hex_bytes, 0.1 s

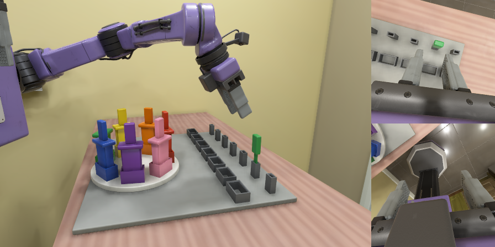R -272 -3 297, 0 100 0, -14 0 -99, 94. L 124 116 535, 49 86 15, 30 0 -96, 36. Base. Camera 1174, 0 27 96, 100 1 0

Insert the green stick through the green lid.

80080080080080080000080C8178907E182380B9F1800800800
